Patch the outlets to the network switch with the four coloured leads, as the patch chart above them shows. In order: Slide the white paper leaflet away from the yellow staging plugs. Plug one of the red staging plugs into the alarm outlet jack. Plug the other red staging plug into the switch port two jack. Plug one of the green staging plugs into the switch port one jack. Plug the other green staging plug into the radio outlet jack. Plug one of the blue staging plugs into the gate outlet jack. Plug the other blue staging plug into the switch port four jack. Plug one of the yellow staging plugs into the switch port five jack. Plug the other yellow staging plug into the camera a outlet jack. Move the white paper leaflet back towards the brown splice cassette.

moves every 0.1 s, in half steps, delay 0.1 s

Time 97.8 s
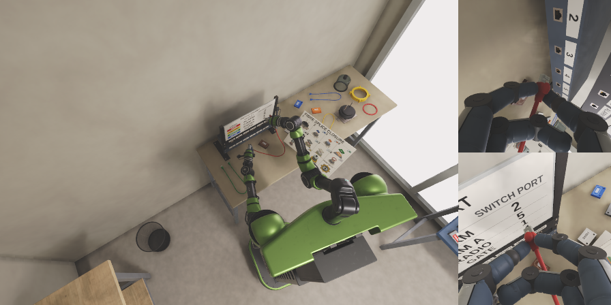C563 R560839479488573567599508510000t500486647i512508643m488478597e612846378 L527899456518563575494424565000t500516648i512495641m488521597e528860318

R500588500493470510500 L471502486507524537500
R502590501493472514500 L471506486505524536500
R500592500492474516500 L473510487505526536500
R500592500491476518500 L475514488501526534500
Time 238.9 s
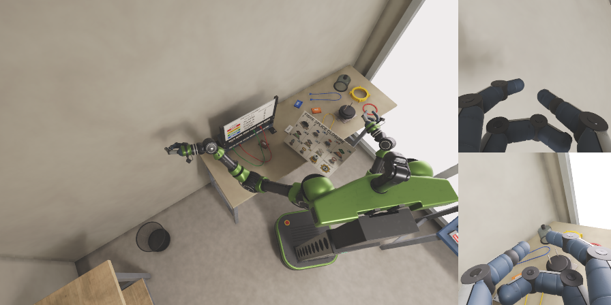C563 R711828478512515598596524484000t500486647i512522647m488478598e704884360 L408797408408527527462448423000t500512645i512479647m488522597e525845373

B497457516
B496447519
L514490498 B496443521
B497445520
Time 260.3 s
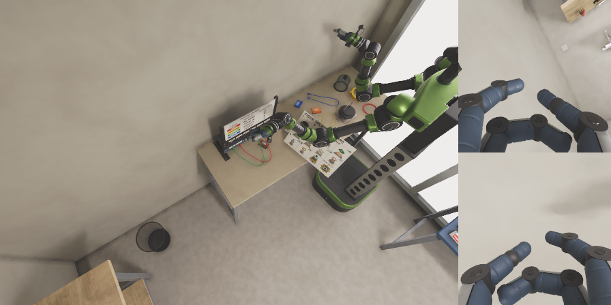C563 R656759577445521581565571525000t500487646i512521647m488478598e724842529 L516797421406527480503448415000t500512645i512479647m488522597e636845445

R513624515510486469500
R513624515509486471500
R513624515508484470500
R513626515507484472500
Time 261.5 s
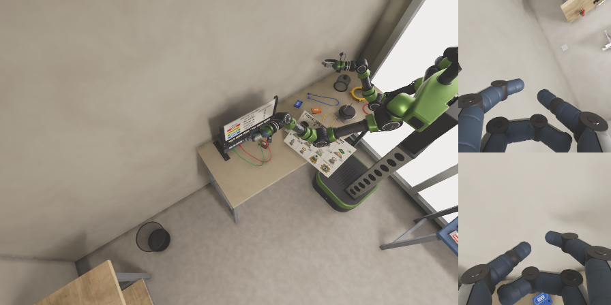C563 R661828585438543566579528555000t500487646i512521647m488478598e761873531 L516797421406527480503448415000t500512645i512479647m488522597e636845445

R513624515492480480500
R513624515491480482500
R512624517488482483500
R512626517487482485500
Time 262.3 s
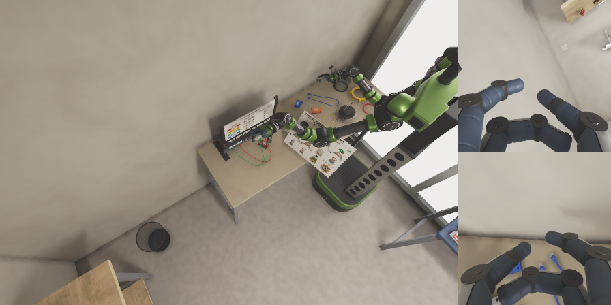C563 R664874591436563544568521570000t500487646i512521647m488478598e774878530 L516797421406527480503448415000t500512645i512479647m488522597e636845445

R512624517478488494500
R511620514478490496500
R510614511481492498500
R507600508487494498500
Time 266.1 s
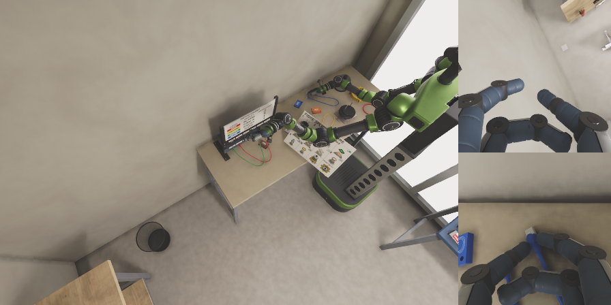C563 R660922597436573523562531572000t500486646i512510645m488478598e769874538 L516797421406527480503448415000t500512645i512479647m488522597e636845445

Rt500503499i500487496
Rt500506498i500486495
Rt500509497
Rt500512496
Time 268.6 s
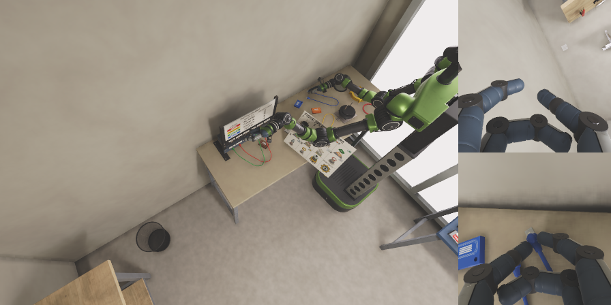C563 R660914597436573523562531572000t500489646i512512647m488478598e770875538 L516797421406527480503448415000t500512645i512479647m488522597e636845445

R527384482515504510500
R535380474521504512500
R539380470523506516500
R542380469523506516500
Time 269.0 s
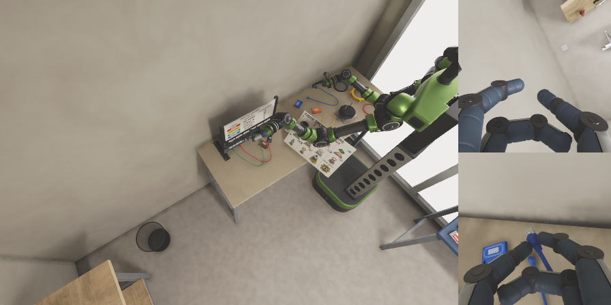C563 R664894594433567531562528573000t500489646i512512647m488478598e775878533 L516797421406527480503448415000t500512645i512479647m488522597e636845445

R540380468523506516500
R537378474522506515500
R534378476521508517500
R529376481519508516500
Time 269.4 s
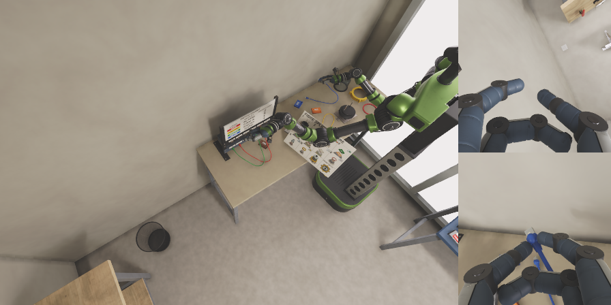C563 R670872589428556542562523575000t500489646i512512647m488478598e781880527 L516797421406527480503448415000t500512645i512479647m488522597e636845445

R528376484519510516500
R523374489518510518500
R520374492518510518500
R516372494517508519500
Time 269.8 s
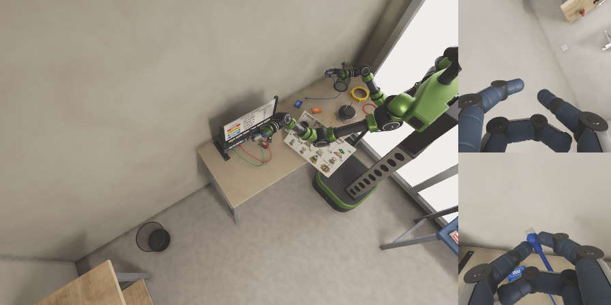C563 R675850587426543552564521574000t500489646i512512647m488478598e781881526 L516797421406527480503448415000t500512645i512479647m488522597e636845445

R512370497517508519500
R512372499515510519500
R512372499515510520500
R512372497513510520500
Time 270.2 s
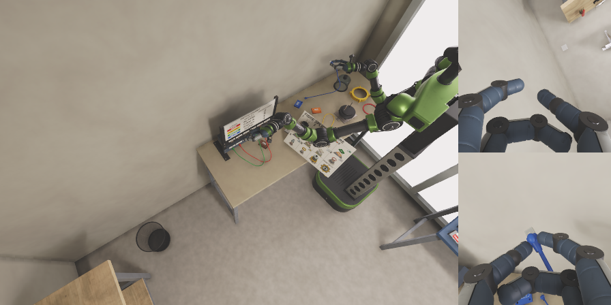C563 R677827586425529560566521572000t500489646i512512647m488478598e776879529 L516797421406527480503448415000t500512645i512479647m488522597e636845445

R512372497512510521500
R512370499512510521500
R509372500511510523500
R506370501509508522500
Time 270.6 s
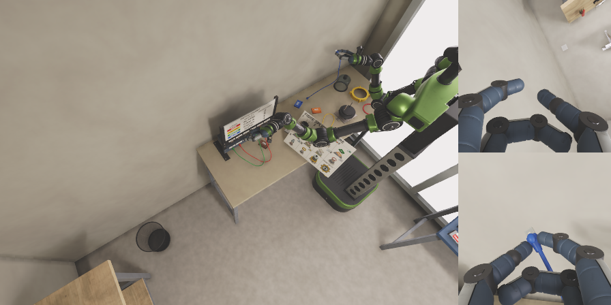C563 R678804586426515566568524570000t500489646i512512647m488478598e766874535 L516797421406527480503448415000t500512645i512479647m488522597e636845445

R502372501507508521500
R496372503506508520500
R491372505506508520500
R487372505504506520500
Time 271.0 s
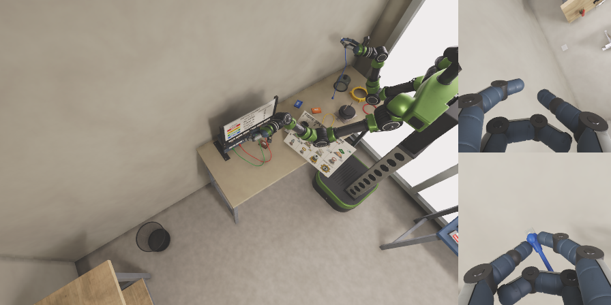C563 R678781587429502570568529568000t500489646i512512647m488478598e754865542 L516797421406527480503448415000t500512645i512479647m488522597e636845445

R485370504503506517500
R482372505499506515500
R480372504499506515500
R480372506498504514500
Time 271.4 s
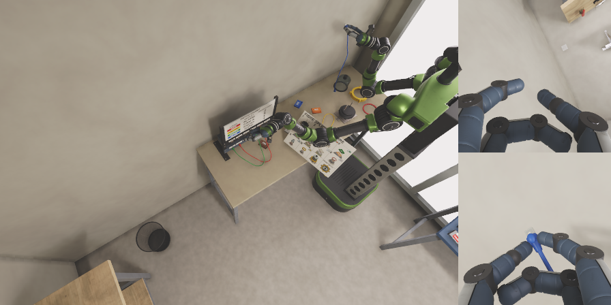C563 R675758588432494573567535565000t500489646i512512647m488478598e740851548 L516797421406527480503448415000t500512645i512479647m488522597e636845445

R480372506496504513500
R480370506494504513500
R480372506493504510500
R482382505493504510500
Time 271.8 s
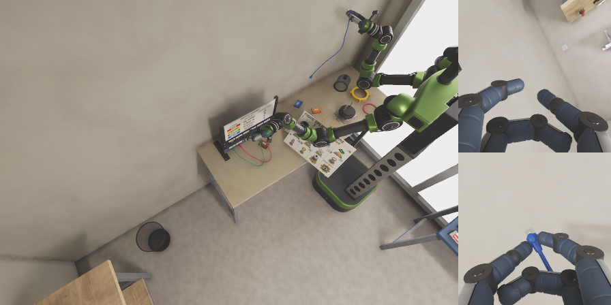C563 R670735589435490575566542562000t500489646i512512647m488478598e728833552 L516797421406527480503448415000t500512645i512479647m488522597e636845445

R485396504494504508500
R490422502
R495446502496502503500
R502472501
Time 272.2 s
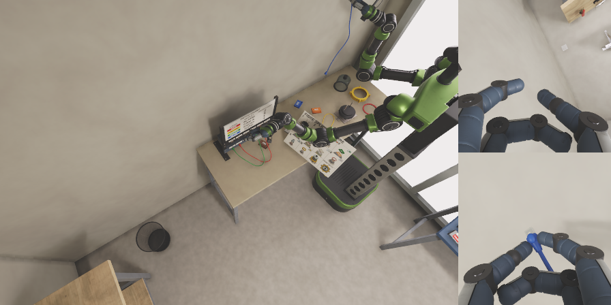C563 R666716590437490577565548559000t500489646i512512647m488478598e721815553 L516797421406527480503448415000t500512645i512479647m488522597e636845445

R504486500
R504496500
hold
hold
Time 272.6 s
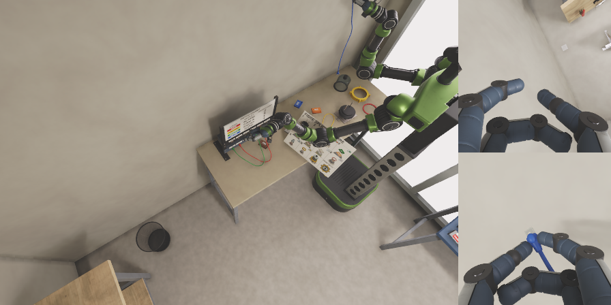C563 R666712590438491578565549558000t500489646i512512647m488478598e719812553 L516797421406527480503448415000t500512645i512479647m488522597e636845445

hold
hold
R507500499
hold
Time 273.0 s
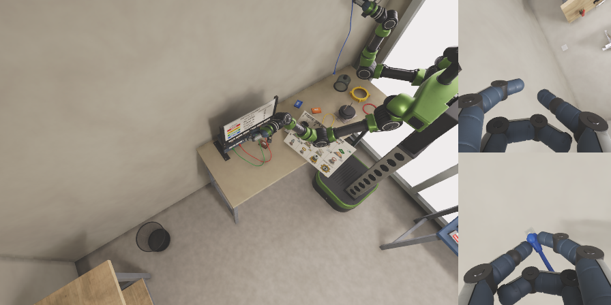C563 R666712590438491578565549558000t500489646i512512647m488478598e720812553 L516797421406527480503448415000t500512645i512479647m488522597e636845445

hold
hold
hold
B499501500
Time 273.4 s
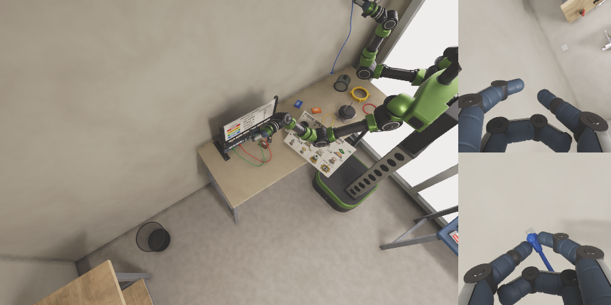C563 R666713590438491578565549558000t500489646i512512647m488478598e720812553 L516797421406527480503448415000t500512645i512479647m488522597e636845445

B495507500
B487517501
B478528502
B471537503
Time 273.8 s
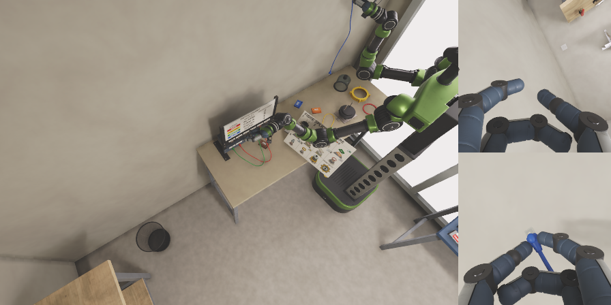C563 R665713589438491578565549558000t500489646i512512647m488478598e718812549 L515796419406526480504448415000t500512645i512479647m488522597e635845441

B466544503
B463549503
B462550503
B464547503
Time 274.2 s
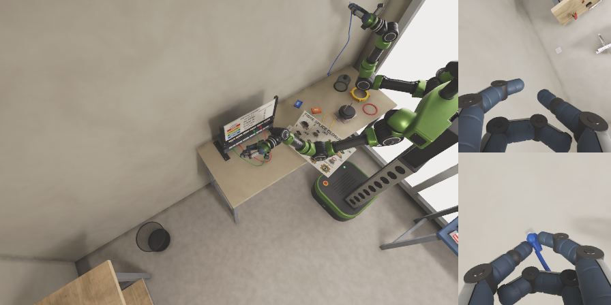C563 R658712562437491577564549559000t500489646i512512647m488478598e711812526 L509797391406527479504448415000t500512645i512479647m488522597e629845417

B467543503
B472537503
B478529502
B486518502
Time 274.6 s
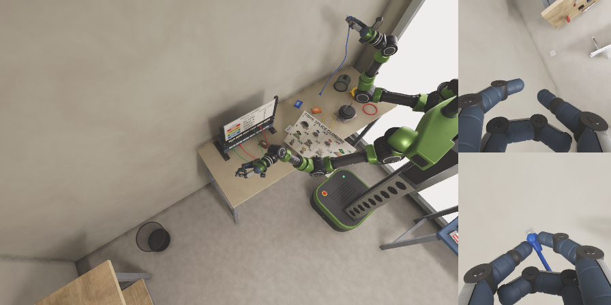C563 R650713538436491576564549559000t500489646i512512647m488478598e705812504 L503797366406527478505448415000t500512645i512479647m488522597e623845394

B493508501
B497506501
B497513500
B494523501
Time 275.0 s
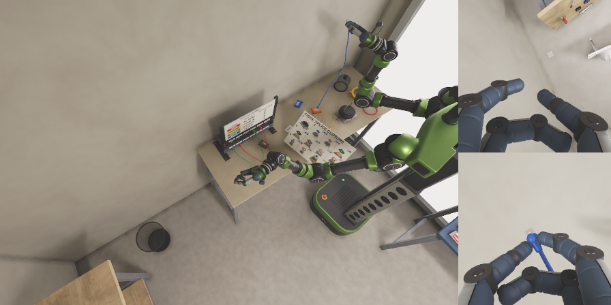C563 R648713532436491576564549559000t500489646i512512647m488478598e703812497 L502797359406527478505448415000t500512645i512479647m488522597e621845386

B489533502
B486542503
B484549503
B484553504
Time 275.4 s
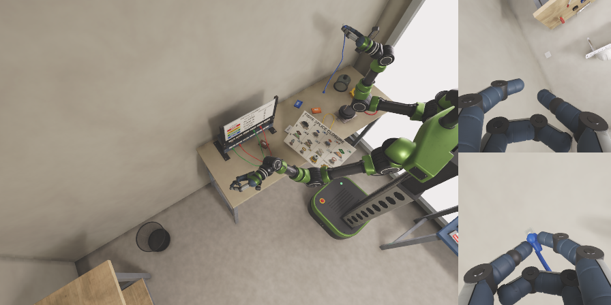C563 R640713521435491576563549560000t500489646i512512647m488478598e694812484 L495796348406526477506448415000t500512645i512479647m488522597e613845374

B483554503
B484553503
B484550503
B485546503
